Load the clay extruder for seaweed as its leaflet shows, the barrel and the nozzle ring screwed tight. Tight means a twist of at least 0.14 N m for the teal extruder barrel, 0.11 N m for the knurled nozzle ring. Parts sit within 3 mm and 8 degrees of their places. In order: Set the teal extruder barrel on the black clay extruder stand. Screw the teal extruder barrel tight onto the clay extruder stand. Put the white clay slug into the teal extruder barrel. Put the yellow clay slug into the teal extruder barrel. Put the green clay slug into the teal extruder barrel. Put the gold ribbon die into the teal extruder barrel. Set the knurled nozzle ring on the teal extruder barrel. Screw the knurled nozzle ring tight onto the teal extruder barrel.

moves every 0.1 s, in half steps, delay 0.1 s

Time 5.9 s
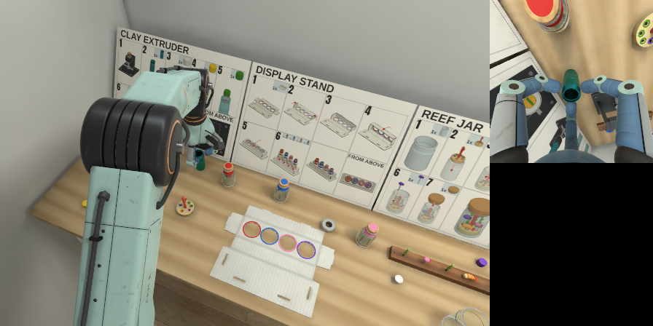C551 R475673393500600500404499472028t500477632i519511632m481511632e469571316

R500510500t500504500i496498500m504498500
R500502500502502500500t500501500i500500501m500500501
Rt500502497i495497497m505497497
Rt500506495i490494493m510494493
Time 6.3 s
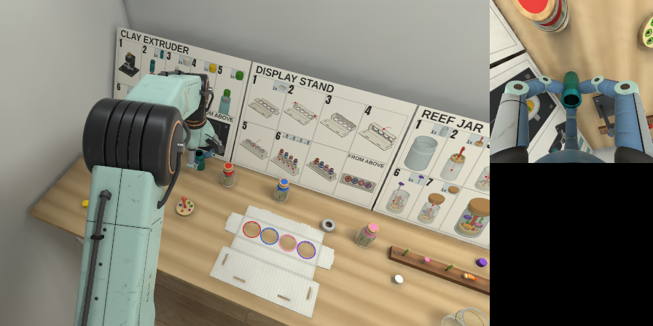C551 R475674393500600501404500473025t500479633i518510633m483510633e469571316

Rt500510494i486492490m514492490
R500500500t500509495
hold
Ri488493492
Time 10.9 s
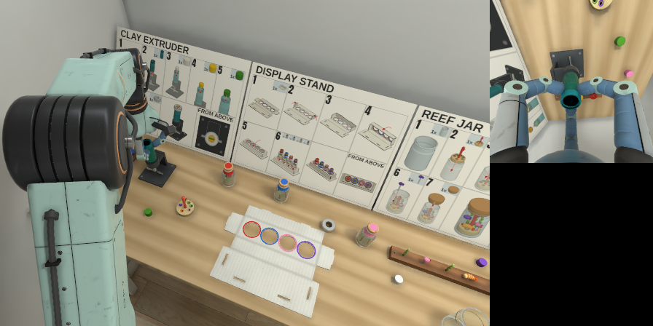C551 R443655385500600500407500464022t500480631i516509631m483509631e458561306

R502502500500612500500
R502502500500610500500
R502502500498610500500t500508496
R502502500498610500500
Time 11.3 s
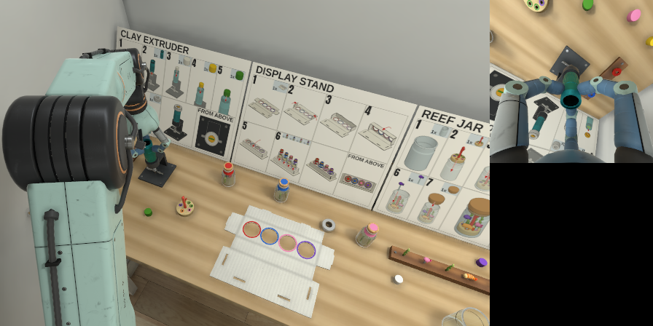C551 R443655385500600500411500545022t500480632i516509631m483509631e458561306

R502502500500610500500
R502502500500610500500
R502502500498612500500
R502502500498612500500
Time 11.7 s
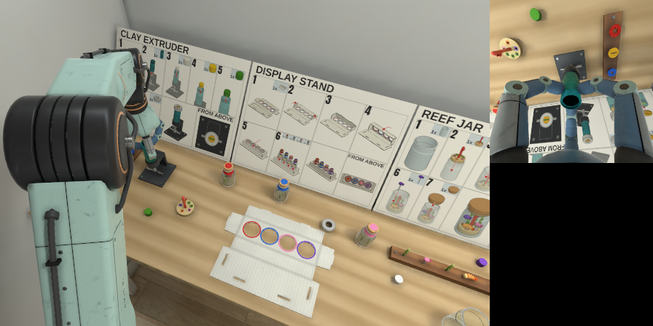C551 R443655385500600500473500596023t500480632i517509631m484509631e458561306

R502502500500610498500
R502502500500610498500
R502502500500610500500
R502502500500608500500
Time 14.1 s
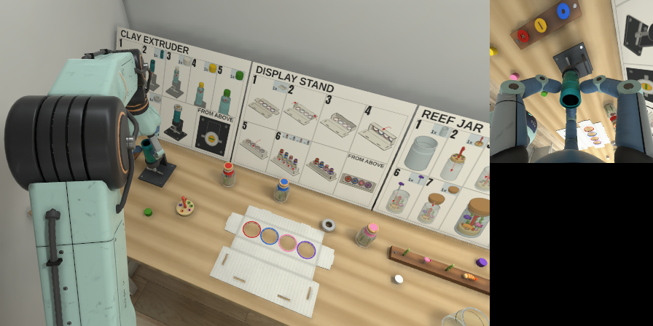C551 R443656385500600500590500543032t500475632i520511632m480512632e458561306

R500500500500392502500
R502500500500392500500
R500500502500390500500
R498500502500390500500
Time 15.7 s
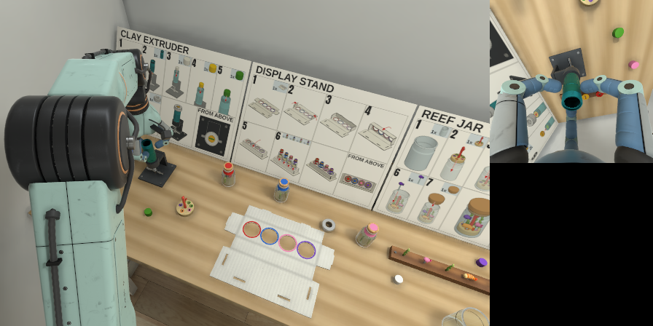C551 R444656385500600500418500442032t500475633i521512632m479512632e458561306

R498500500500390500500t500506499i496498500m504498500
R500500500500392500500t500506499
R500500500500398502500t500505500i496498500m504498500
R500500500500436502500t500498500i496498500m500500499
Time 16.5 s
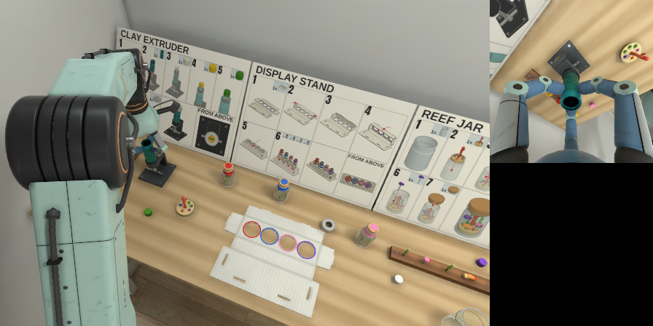C551 R443656385500600500495500400023t500480631i517509632m482510632e458561306

R502500500500546500500
R502500500500586500500
R502500500500606500500i490496494
R502500500500610498500t500507496i489495493m511493493
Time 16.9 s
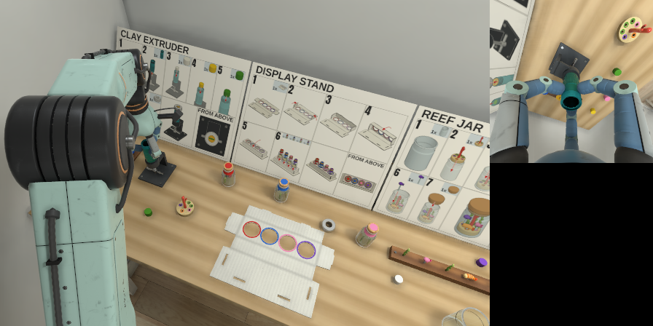C551 R443656385500600500444500417023t500481631i517509632m483510632e458561306

R502500500500610498500t500508496i488494492m512492492
R502500500500610500500t500508495i487494491m513491491
R502500498500610500500
R502500498500610500500
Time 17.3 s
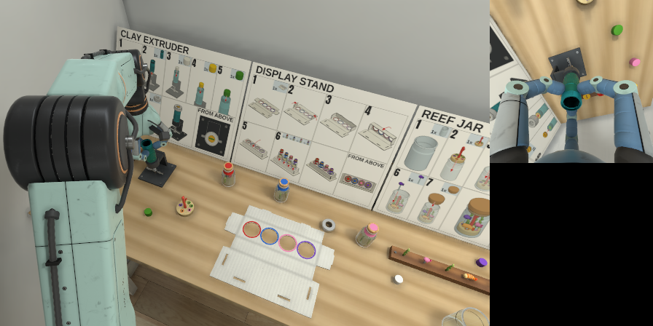C551 R443656385500600500401500484023t500481631i517509632m483511632e458561306

R502500498498612500500
R502500498498610500500
R502500498498610498500
R502498498500608498500
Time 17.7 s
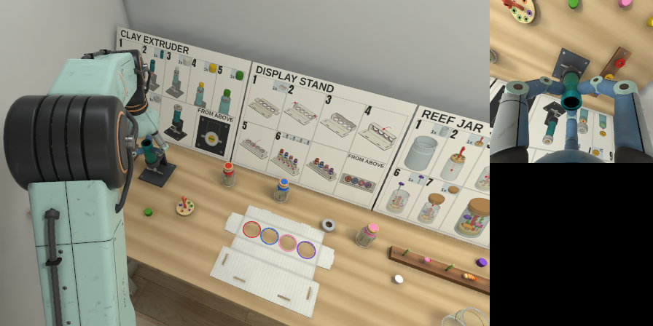C551 R443656385500600500416500554023t500481631i517509632m483511632e458561306

R502500498500610500500
R502500498500610500500
R502500498498610500500m512490492
R500500498498610500500
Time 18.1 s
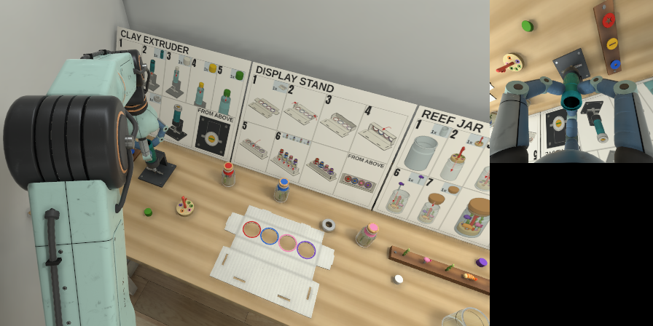C551 R443656385500600500493500600023t500481631i517509632m483511632e458561306

R500500498500610500500
R500500498500608498500
R500500498500610498500
R500500498500610500500
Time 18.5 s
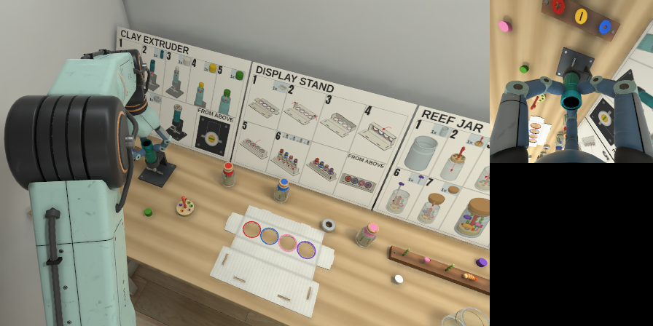C551 R443656385500600500569500572023t500481631i517508631m483511632e457561306

R502500498500610500500i486495491m511489491
R500500498500610500500
R500500498500610500500
R500500498500610500500
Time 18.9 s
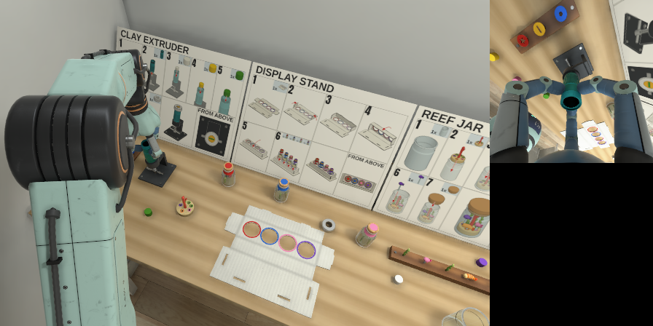C551 R443656385500600500600500497023t500481631i517508631m483510632e458561306

R500500500498608498500
R500500500498608498500
R500500500500610500500
R500500500500604500500t500506497i489497494m509492494
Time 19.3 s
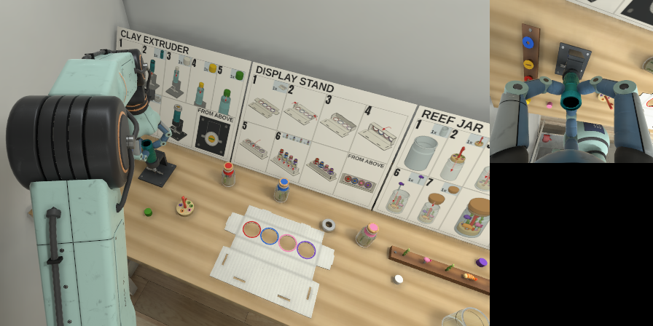C551 R443656385500600500566500425023t500480631i517508631m483510632e458561306

R500498500500564498500t500502499i496499498m503497498
R500498500500518498500t500499500i501500500m499501500
R500500500500458500500t500497500i503501500m498502500
R500500500500412502500t500497500m498501500
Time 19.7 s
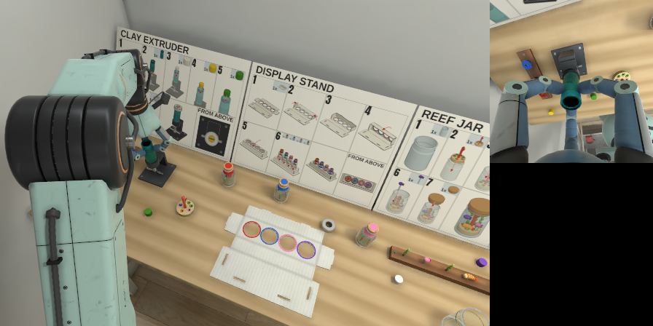C551 R443656385500600500547500412026t500479632i518509632m481511632e458561306

R500500500500394500500i502501500
R500500500500392500500
R500500500500390502500i502502500m499501500
R500500500500392502500t500499501i501502501
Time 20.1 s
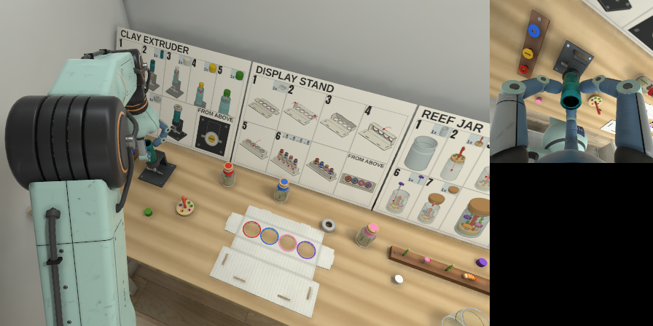C551 R443656385500600500598500482030t500477632i520511632m480512632e458561306

R500500500500390500500
R500500498500390500500
R500500500500392502500
R500500500500390502500
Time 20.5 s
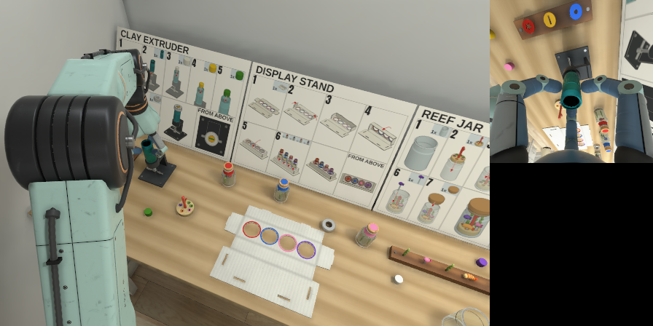C551 R443656385500600500580500559032t500476632i521512633m479512632e458561306

R500500500500390502500
R500500500500390500500
R500500500500390500500
R500500500500390502500
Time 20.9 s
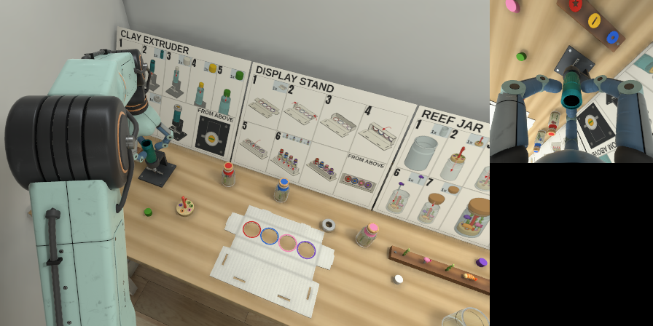C551 R443656385500600500510500600032t500476632i521512633m479512632e458561306

R500500500500390502500
R500500500500390500500
R500500500500390500500
R500500500500390502500
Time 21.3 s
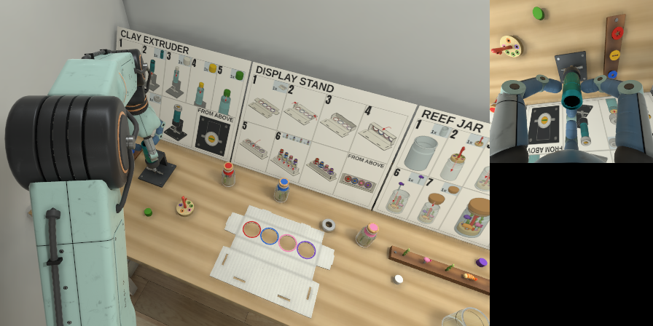C551 R443656385500600500433500574032t500476632i521512633m479512632e458561306

R500500500500392502500
R500500500502392500500
R500500500502390500500
R500500498500390500500
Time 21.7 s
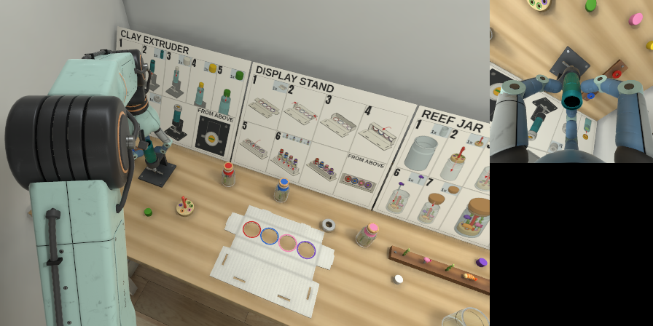C551 R443656385500600500400500501032t500476632i521512633m479512632e458561306

R500500500500390500500
R500500500500390500500
R500500500500390502500
R500500500500390502500t500505500i496497500m504497500
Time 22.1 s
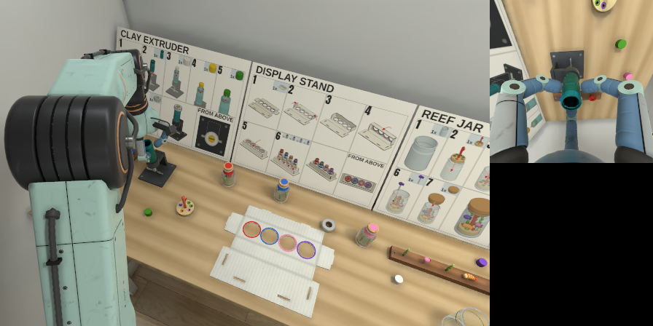C551 R443656385500600500432500426032t500476632i521512633m479512632e458561306

R500500500500392500500
R500500500502400500500t500505500i495497500
R500500498500436500500t500499500i495498500m499501500
R500500498500478500500t500501499i497498498m503499498
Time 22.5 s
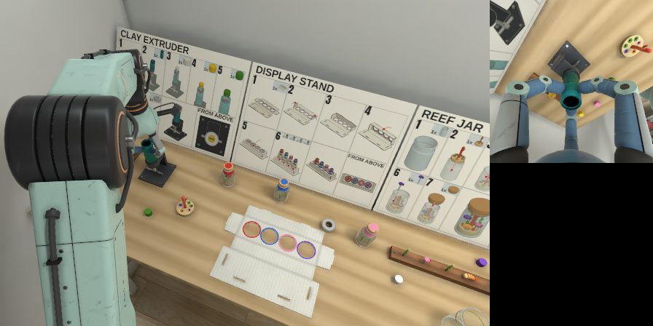C551 R443656385500600500491500400025t500480633i517510633m481510633e458561306

Rt500506496i493495495m509496495
Rt500508495i491494493m511494493
R500500500m510494494
hold
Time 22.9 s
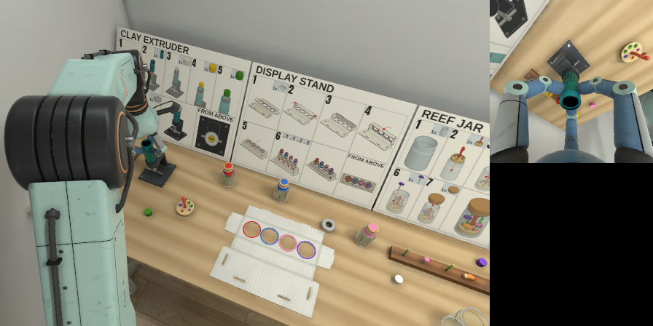C551 R443656385500600500495500400023t500480632i516509632m483510632e458561306

R500498500500524500500
R500498500500568500500i492495494
R500500500500598500500
R500500500500608500500t500507496i491495494
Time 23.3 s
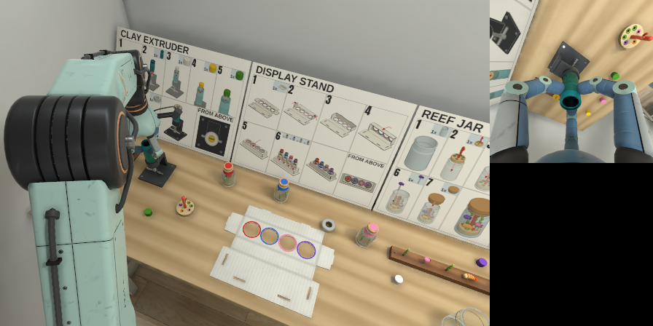C551 R443656385500600500462500407022t500480632i516508632m484510632e458561306

R500498500500610500500t500508496i489494493m510492494
R500498500498610498500t500509495i488494492m511491493
R502500500498610498500t500510494i487493491m512491492
R502500500500610500500
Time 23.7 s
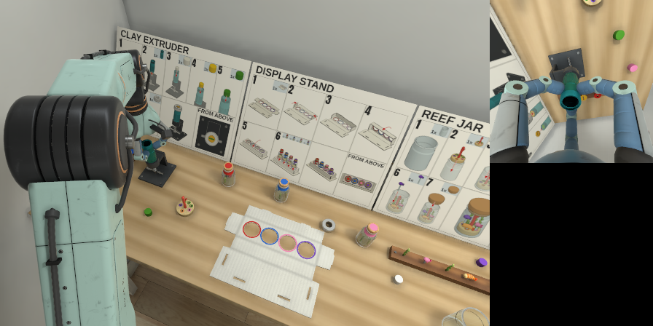C551 R443656385500600500403500474022t500480632i516508632m484510632e457561306

R502500500500610500500
R502500500500608500500
R502500500500608500500
R502500498498612500500
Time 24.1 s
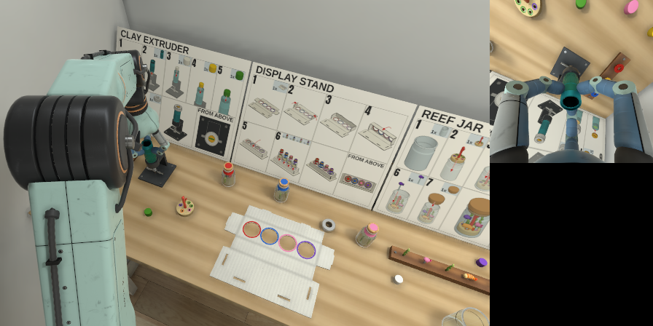C551 R443656385500600500411500545022t500480632i516508632m484510632e458561306

R502500498498610500500m511490491
R502500498498608498500
R502500498500610498500
R502500498500608500500
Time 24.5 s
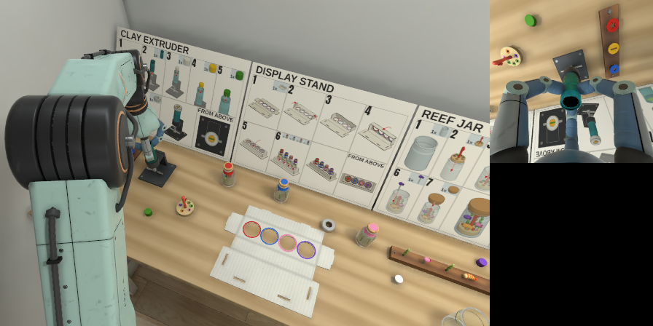C551 R443656385500600500483500599022t500480632i516508632m484510632e457561306

R502500498500610500500
R502500498498610500500
R502500498500610500500m510489492
R502500498500608498500
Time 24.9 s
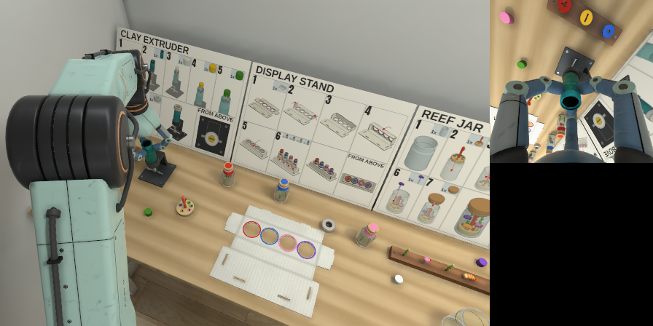C551 R443657385500600500562500579022t500480632i516508632m484510632e458561306

R502500498500608498500
R500500498500610500500
R499500496500610500500
R500500498500610500500
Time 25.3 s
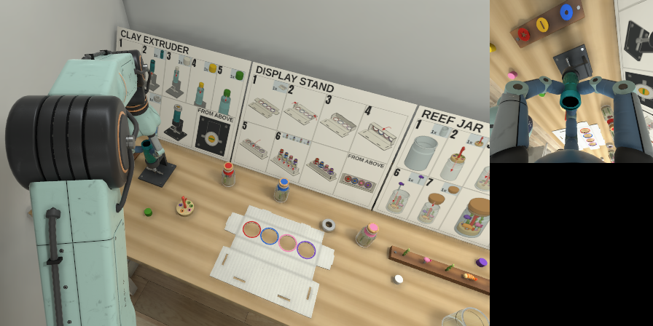C551 R443657385500600500598500518022t500480632i516508632m484510632e458561306

R500500498498610500500
R500500498498610500500
R500500498500610498500
R500500498500610498500
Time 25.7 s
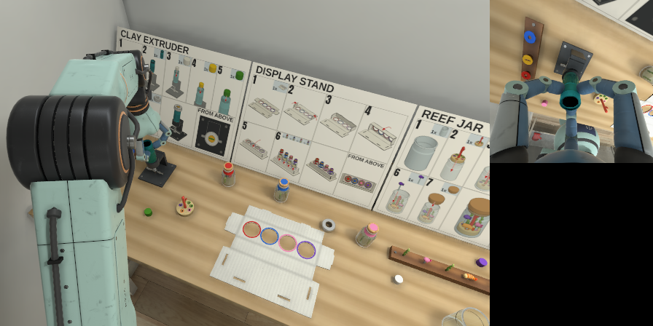C551 R443657385500600500573500432022t500480632i516508632m483509632e458561306

R500500498500584500500t500505497i493497496m506494496
R500500500500542500500t500501500i499500500m501500500
R500498500500488500500t500498500i502501500m498501500
R498500500500434500500t500496500i504502500m497502500
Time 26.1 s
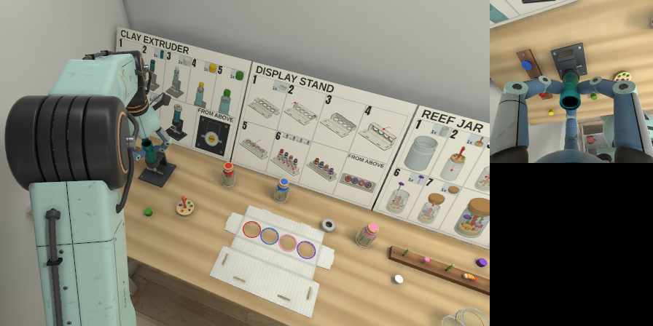C551 R443656385500600500548500412025t500478633i517509632m482510632e458561306

R500500500500404500500
R500500500500394500500
R500500500500394500500i502501500m499501500
R500500500500396500500i501501500
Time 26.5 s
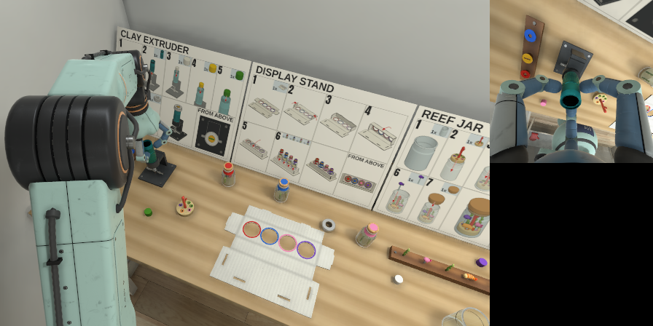C551 R443656385500600500591500460031t500475632i520510632m480511632e458561306

R500500500500394502500i501501500m499501500
R500500500500394502500i500501500
R500500500500394502500
R500500500500394500500
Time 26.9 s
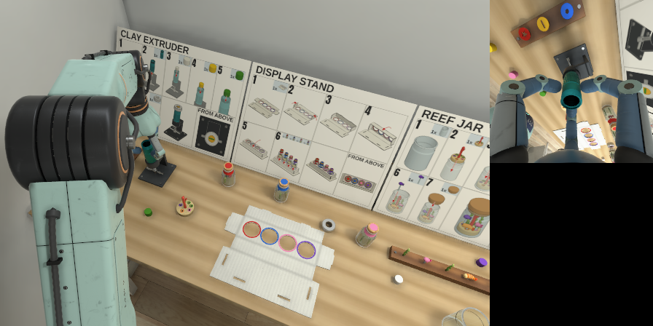C551 R443657385500600500593500538033t500475632i521512632m479512632e458561306

R500500500500394500500
R500500500500394502500
R500500500500394502500t500505500i496498500m504498500
R500500500500396500500
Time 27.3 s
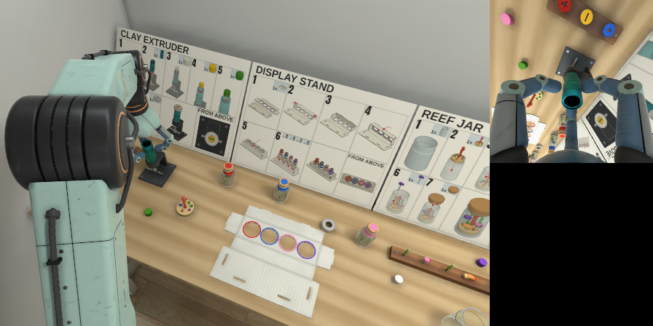C551 R443656385500600500537500593032t500475632i521512632m479512632e458561306

R500500500500418500500t500505500i496498500m504497500
R500500500500460500500t500503500i501500500m504497500
Rt500499500i499499499m501500500
Rt500502498i494495496m506497496
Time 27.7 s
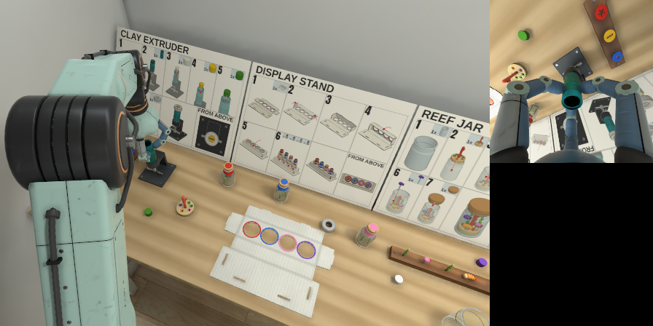C551 R443656385500600500490500600026t500480633i519512633m482510633e458561306

R500500500500500500500t500506496i489493493m510495493
hold
hold
R500500498500532500500
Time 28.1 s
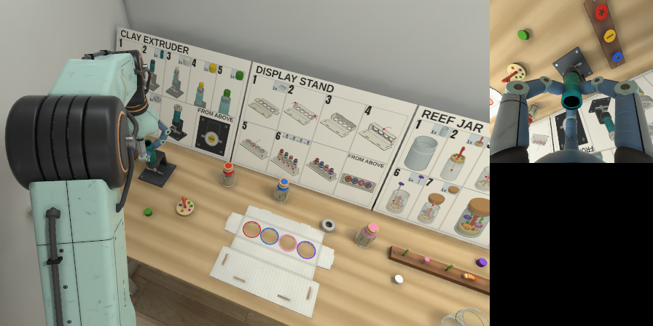C551 R443657385500600500490500600023t500481632i517510632m483509632e458561306

R500500498500562500500
R500500498500574500500i490494494
R500498498500576500500t500506496i488494493m510493493
R500498500500576500500t500507495i486493491m511493492
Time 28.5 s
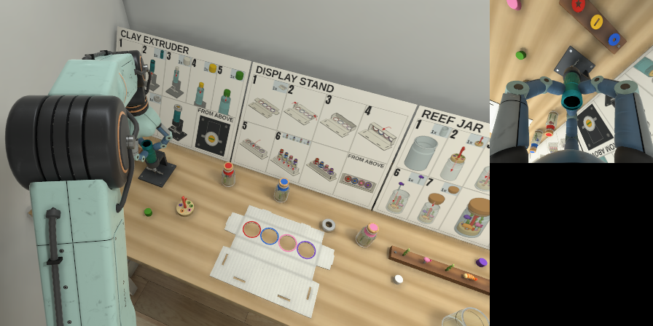C551 R443657385500600500541500591023t500481631i518510632m484510631e458561306

R500500500500572500500t500508495m512492492
R500500498500568498500
R500498498500562498500
R500500500500558500500
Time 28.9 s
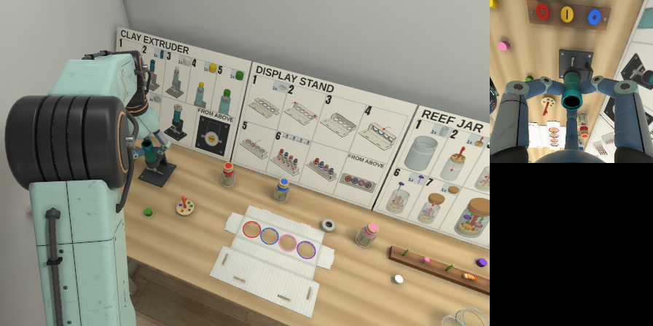C551 R443657385500600500577500564022t500481631i518509632m484510631e458561306

R500500500500556500500
R500500500500556500500
R500500500500558500500
R500500500500558500500
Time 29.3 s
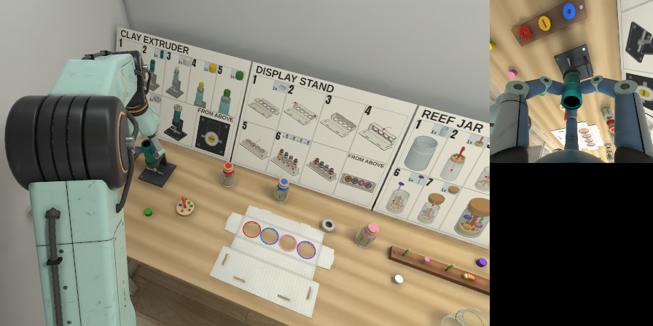C551 R443657385500600500598500520022t500481631i518509632m484510632e458561306

R500500500500556498500t500505498i489497495m507494495
R500500500500556498500
R500500500500556500500
R500500500500558500500t500505497i489497494
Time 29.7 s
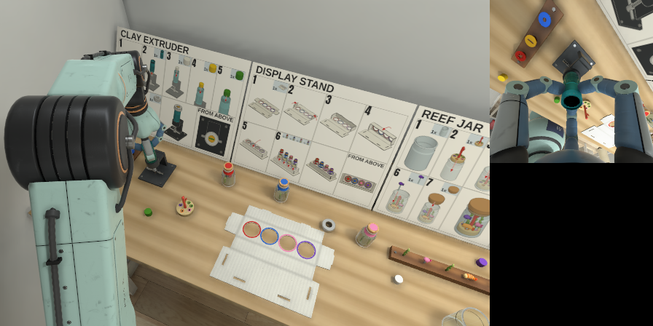C551 R443657385500600500598500478022t500481632i518509632m485510632e458561306

R500500500500558500500t500506496i487497493m508493494
R500500500500558500500t500507495i486497492m509492492
R500500500500558500500t500508495i484497491m510490492
R500500500500558500500
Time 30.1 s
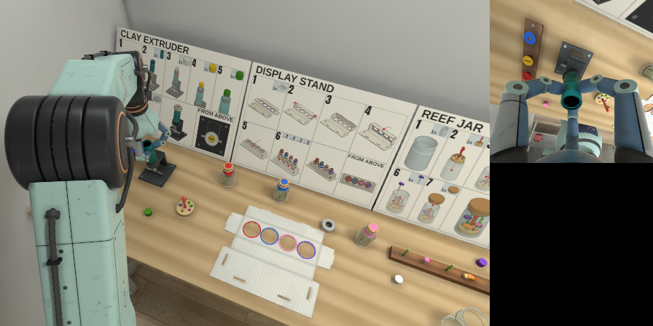C551 R443657385500600500579500438023t500480632i519507632m485512632e458561306

R500500500500554500500i483498491m509488492
R500500500500496500500i483499491
hold
Rt500509495i484499492m509486491
